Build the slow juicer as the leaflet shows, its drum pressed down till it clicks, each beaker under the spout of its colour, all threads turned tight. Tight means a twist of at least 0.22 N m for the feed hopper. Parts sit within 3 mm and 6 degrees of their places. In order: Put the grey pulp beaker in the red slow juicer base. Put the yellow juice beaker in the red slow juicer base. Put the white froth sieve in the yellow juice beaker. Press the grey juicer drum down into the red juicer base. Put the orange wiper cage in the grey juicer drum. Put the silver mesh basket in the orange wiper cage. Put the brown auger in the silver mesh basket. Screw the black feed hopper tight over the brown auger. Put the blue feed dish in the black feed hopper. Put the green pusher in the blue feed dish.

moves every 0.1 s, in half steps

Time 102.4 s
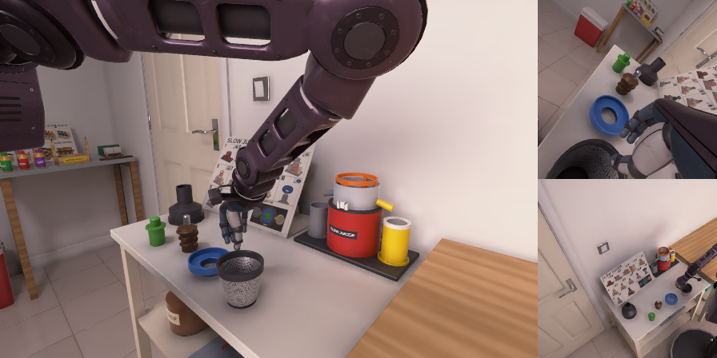C514 R480565380500600499447500585022t513522604i518556605m503557605r490557602l477559592e520480316

R498534499
R497530501
hold
R497504501
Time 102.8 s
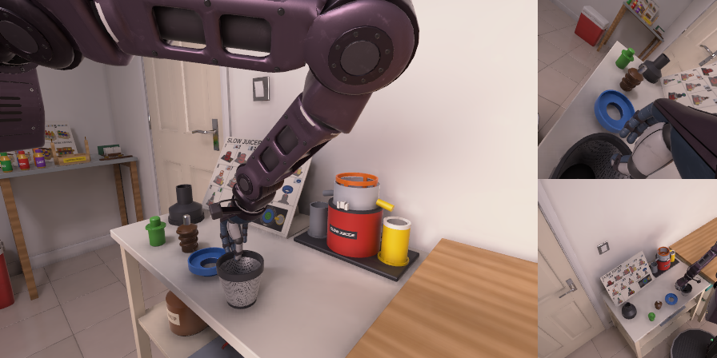C514 R480571379500600499448500585022t513522604i518556605m503557605r490557602l477559592e520483319

hold
Rt500504500i500495500m500495500r500495500l500495500
hold
Ri500495500m500495500r500495500l500495500
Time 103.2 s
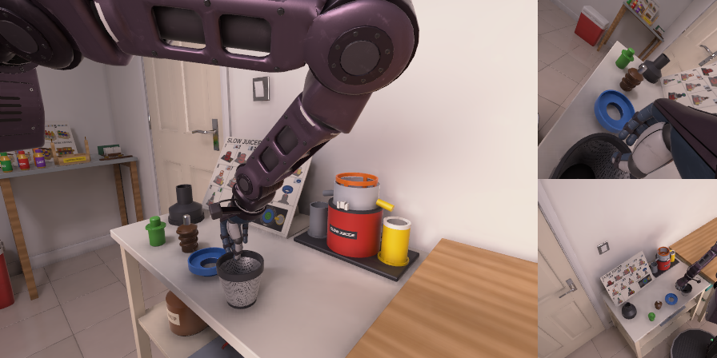C514 R480571379500600499448501585015t513525604i518552605m503553605r490553602l477555592e520483319

Rt500503500i500495500m500495500r500495500l500495500
Rt500503500i500495500m500495500r500495500l500495500
Rt500503500i500495500m500495500r500495500l500495500
Rt500503500i500495500m500495500r500495500l500495500
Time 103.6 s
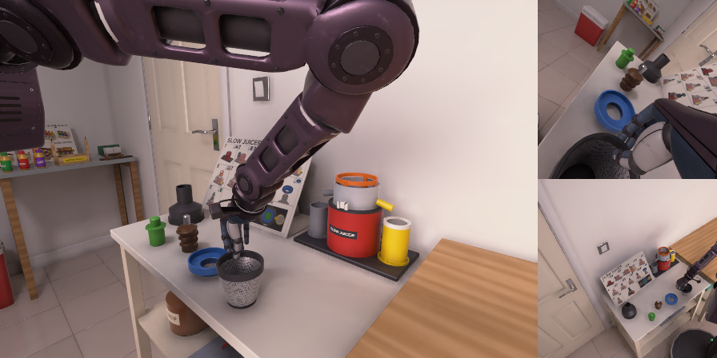C514 R480571379500600499448501585008t513528604i518548606m503548605r490548602l477550592e520483319

Rt500503500i500494500m500495500r500495500l500495500
Rt500504501i500497500m500495500r500495500l500495500
Rt500504500i500500499
Rt500501500i500500499m500499500r500497500
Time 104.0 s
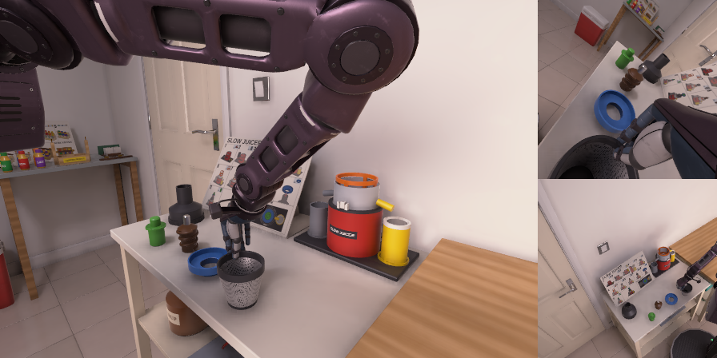C514 R480571379500600499448500585001t513530605i518544606m503543606r490542602l477544592e520483319

Rt501513495i499491497m500497498r500495500l500496500
Rt503526487i499484493m501494496r500496500
Rt505534479i498479489m501491494
Rt505533481
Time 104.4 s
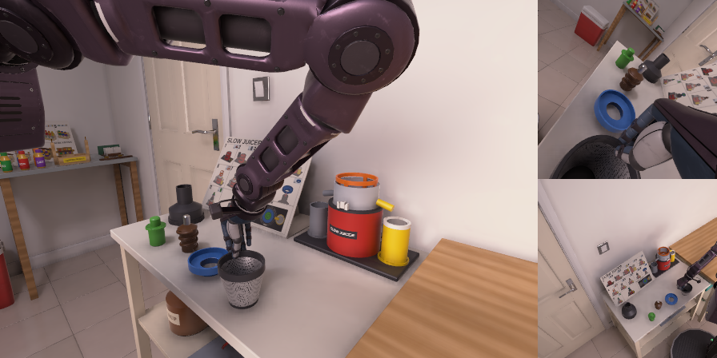C514 R480571379500600499448501585000t513533604i516543606m505542605r490538602l476540592e520483319

R497490501i499478488m500490494
R497472501m498489494
R499450502500504500500
R503430504500512500500m502491495
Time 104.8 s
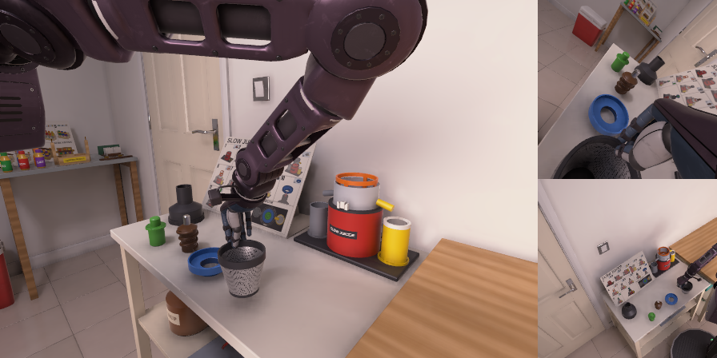C514 R480564380500600499450500586000t513533604i518543606m504542605r490538603l477540592e520480316

R512416508500518500500
R523408516500524500500
R535408524500526500500i497479489m497489494
R548414534500526500500e493484465
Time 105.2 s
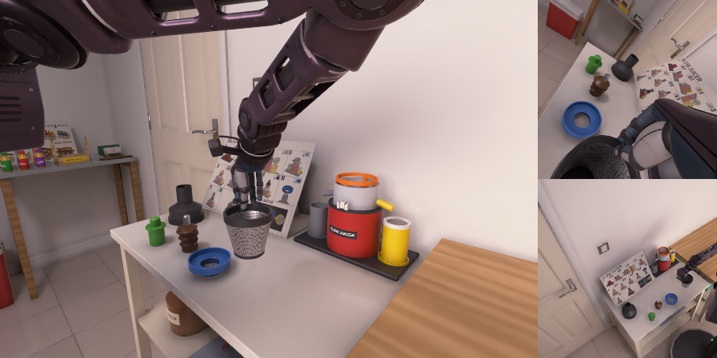C514 R487544384500600500466500594000t514533604i518543606m507542605r490538603l477540592e519471308

R559422539500526500500
R566432543500526500500
R570442547500528500500
R575448552501528498500
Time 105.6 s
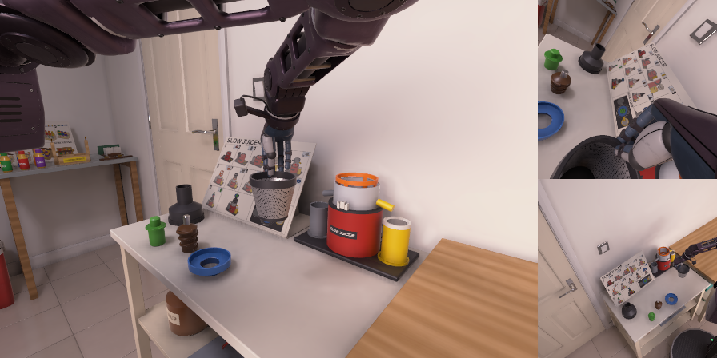C514 R500532392499600500482500598000t513533604i518543606m506542605r490538603l477540592e518471306

R581452553501526498500
R583456554500526500500
R581462553500526500500
R583466554499528497500
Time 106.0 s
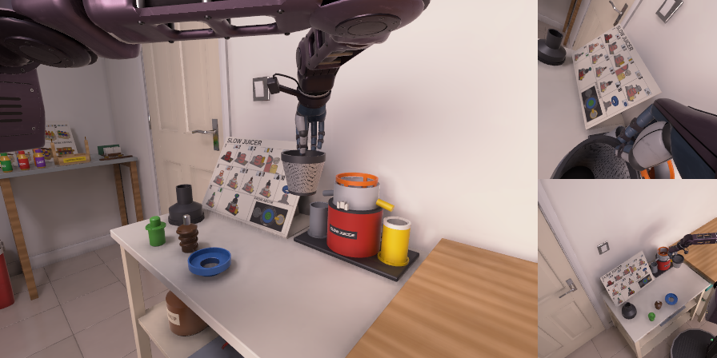C514 R520521404499600500505500600000t513533604i518543606m506542605r490538603l477540592e520473313

R584468556499528497500
R584470556501526498500
R586472555501526498500
R586476555499528497500
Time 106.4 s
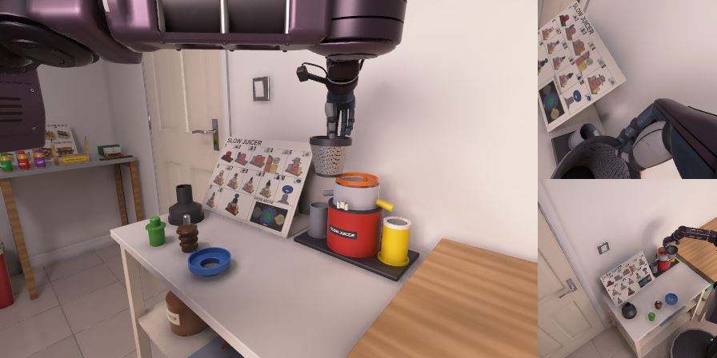C514 R536516415498600500521500598000t513533604i518543606m506542605r490538603l477540592e521476326

R588482556500528496500e498502578
R588490556500526496500t505532481e492498586
R578500549500524496500e488502581
R559520539499522497500e485512573
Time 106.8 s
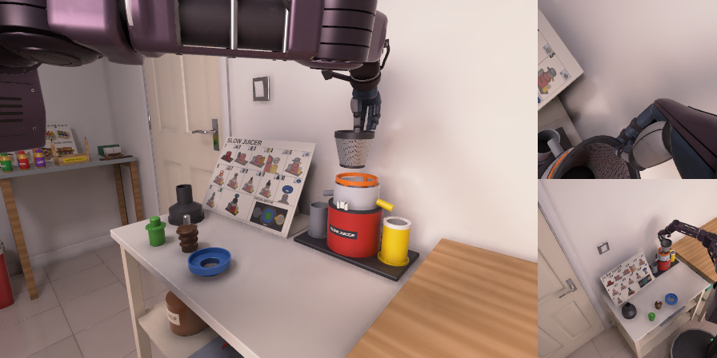C514 R554514426499600500540500592000t513533604i518543606m506542605r490538603l477540592e520477344

R539536525499516497500e486514549
R517552511500510496500
R504554502
R499548497
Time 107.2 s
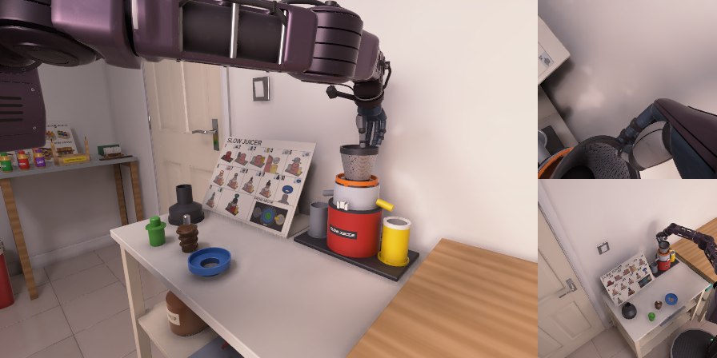C514 R560523430500600500547500588000t514533604i518543606m506542605r490538603l477540592e518480350

R497532496
R496512498
Rt506532481m498488493
hold
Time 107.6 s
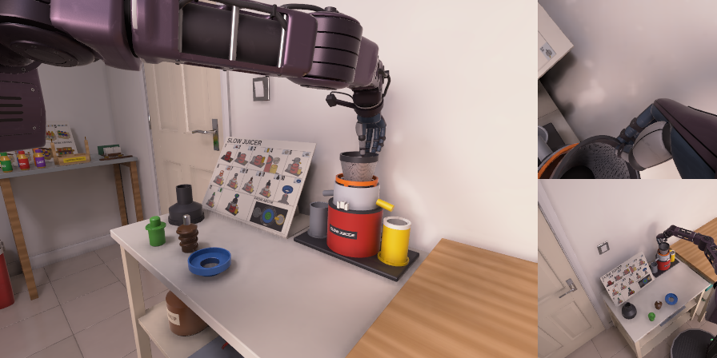C514 R560528430500600500547500588000t514533604i518543606m505542605r490538603l477540592e518482350

hold
Rm499489494
hold
R495496497
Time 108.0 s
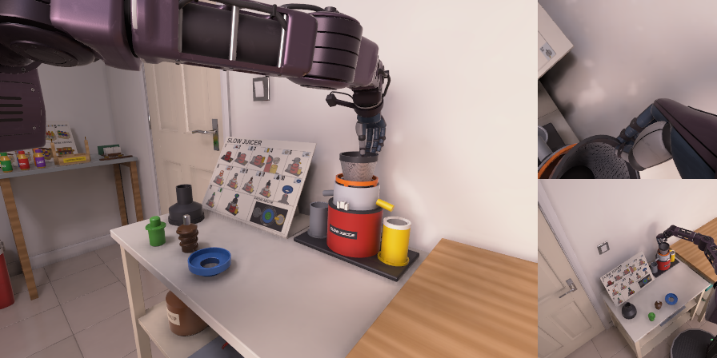C514 R560528430500600500547500588000t514533604i518543606m505542605r490538602l477540592e518482350

hold
hold
hold
hold
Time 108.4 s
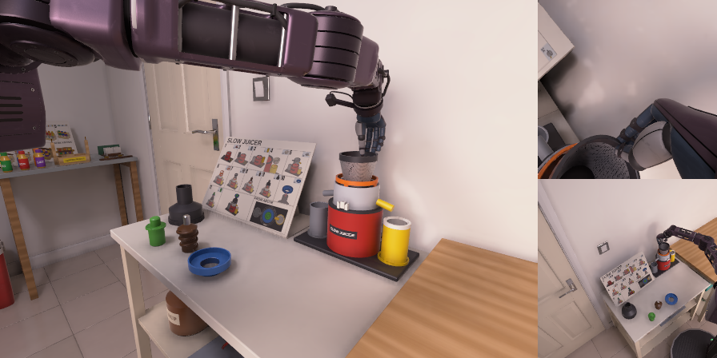C514 R560528430500600500547500588000t514533604i518543606m505542605r490538602l477540592e518482350

R497502501499500502500
R499506502
R499508502
R497508501
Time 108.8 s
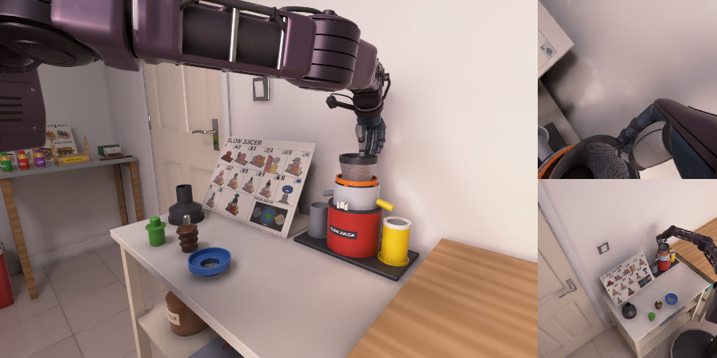C514 R560529430499600500547500588000t514533604i518543606m505542605r490538602l477540592e517482351

R496508498
R497508496
R497508496
R496508498
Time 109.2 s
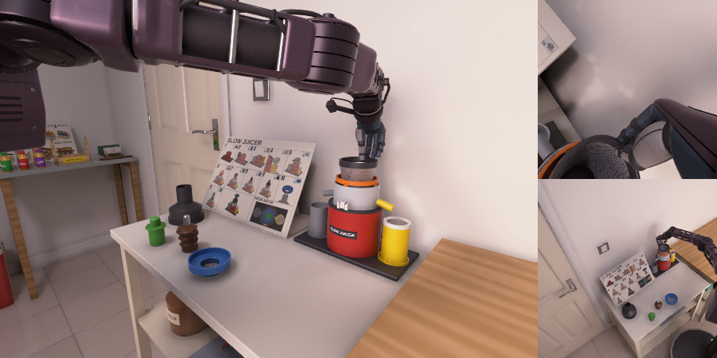C514 R560532430499600500547501588000t514533604i518543606m505542605r490538602l477540592e517483351

R497508501
R498508499
R496508498
R496508498
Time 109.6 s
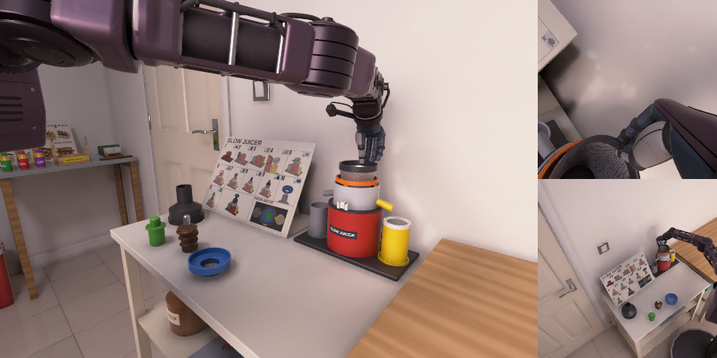C514 R560534430499600500547500588000t514533604i518543606m505542605r490538602l477540592e517484351

R496508498
R496508498
R496508500
R496510500
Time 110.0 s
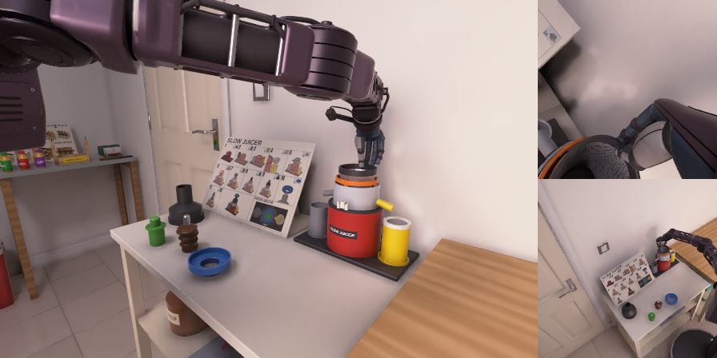C514 R560536430499600500547500588000t514533604i518543606m505542605r490538602l477540592e517485352

R496510498
R496508498
R498508499
R498508499
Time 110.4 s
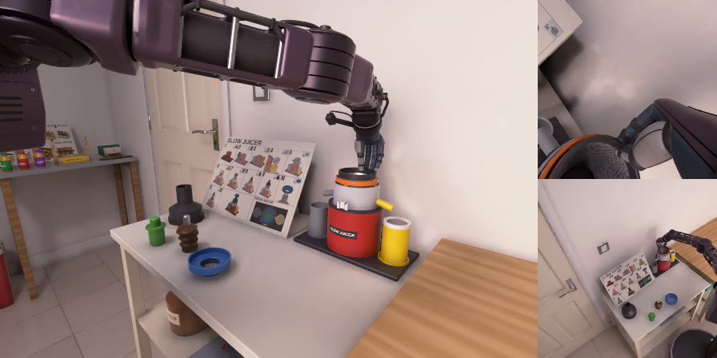C514 R560539430499600500547501588000t514533604i518543606m505542605r490538602l477540592e516486352

R496508498
R496508498
R498498499
R496498498
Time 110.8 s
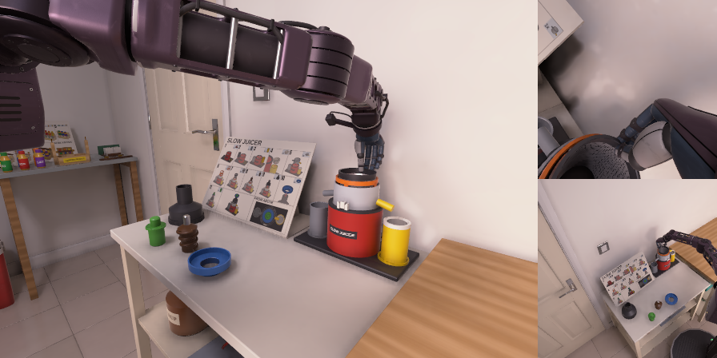C514 R560539430499600500547500588000t514533604i518543606m505542605r490538602l477540592e516487353

hold
hold
R496498498
hold
Rt505526486i497483492m499491495
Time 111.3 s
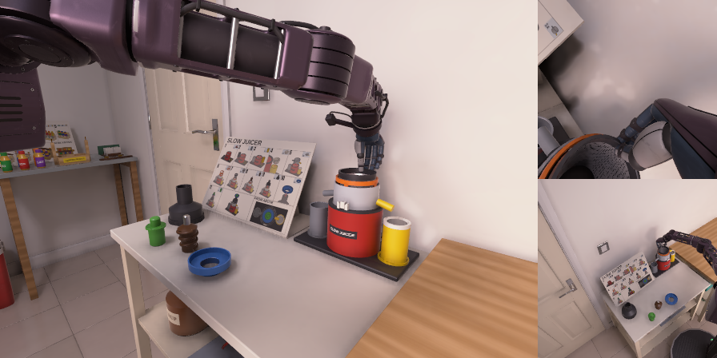C514 R560539430499600500547500588000t514533604i518543606m505542605r490538602l477540592e516487352

Rt502511496i499493497m500496498
Rt500499500i500501500m500501500r500501500l500501500
Rt500497500i500503500m502503500r500503500l500503500
Rt500495500i500505500m502505500r500506500l500505500
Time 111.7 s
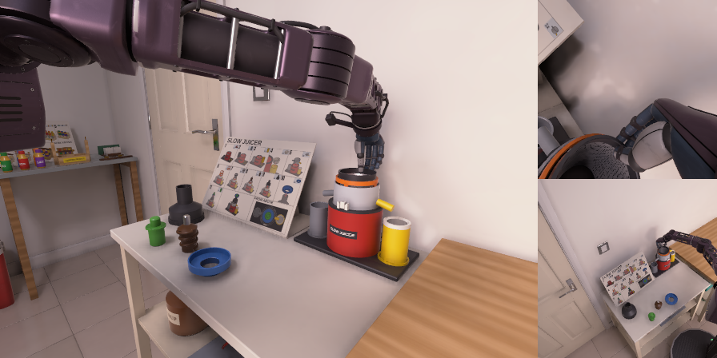C514 R560539430499600500547501588002t514530604i519545606m504544605r490540602l477542592e516487352

Rt499488500i500517500m501513500r500515500l499518501
Ri499512499m500512500r500513500l500515500
Rt499494500i499508499m499509500r500508499l500511500
Rt499500500r500507500l501505499
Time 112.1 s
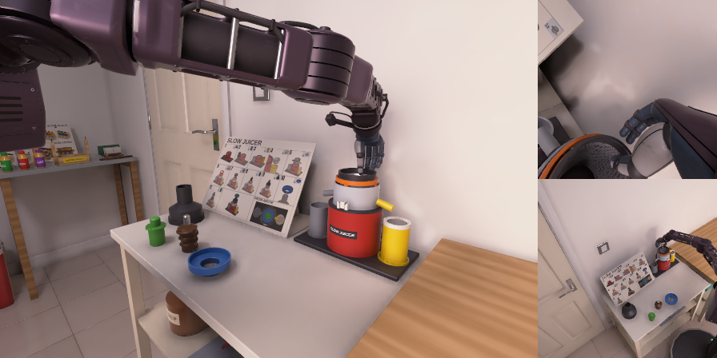C514 R560539430499600500547501588024t513520604i518557605m505556605r490552602l476556592e516487352

Ri500499500m499501500
Ri500499500
hold
hold
R497478496t500493500i500507500m500507500r500507500l500507500
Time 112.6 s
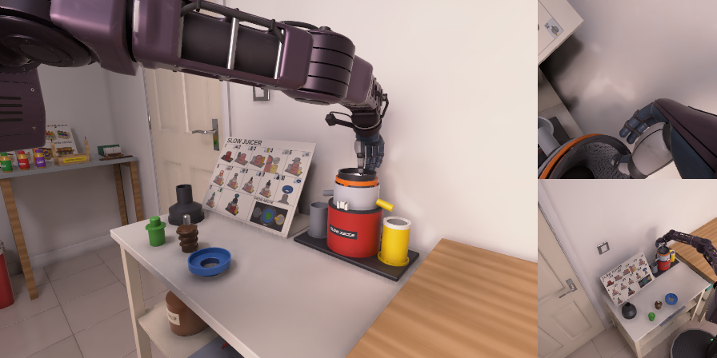C514 R560539430499600500547501588022t512522604i518557605m504557605r490557602l477559592e516487352

R495458497
R483450498500494500500
R464454495500488500500
R436470494501482498500
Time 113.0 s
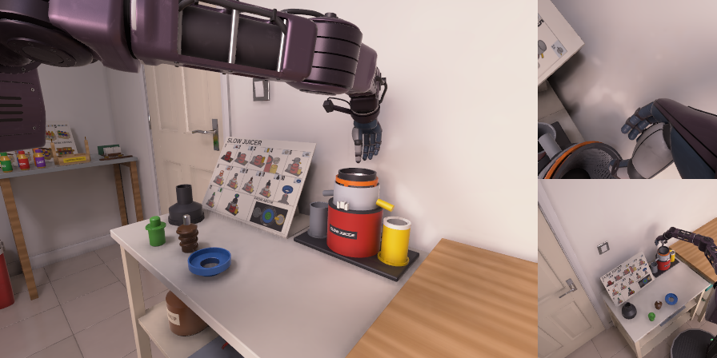C514 R557530430500600500543500590035t512516604i518563605m504563605r490564602l477566592e518483349

R410490492501478498500
R397504490500474500500
R393514490499474502500
R392520492499474502500
